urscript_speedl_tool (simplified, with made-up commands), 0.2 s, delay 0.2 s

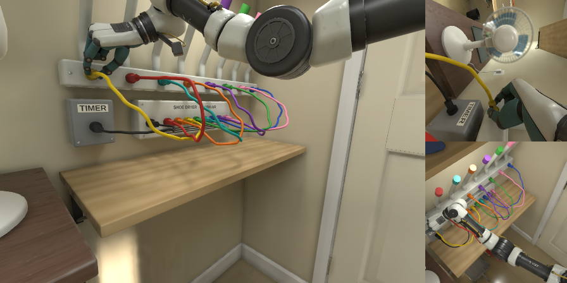R -282 -57 510, -63 72 28, -55 -16 -82, 2, tips 21 36 123, 16 61 126, 7 45 62, -10 43 56, -22 42 50. Base. Camera 979, 1 20 98, 100 -3 0

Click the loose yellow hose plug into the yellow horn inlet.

speedl(in_tool([0.014, 0.013, -0.001, 0.09, 0.02, 0.09]), a=5)
rq_move(248)
set_thumb([0.005, -0.089, 0.030])
set_index([-0.018, 0.104, 0.038])
set_middle([0.000, 0.000, 0.000])
set_ring([0.000, 0.000, 0.000])
set_little([0.000, 0.000, 0.000])
set_base([0.000, 0.000, 0.00])
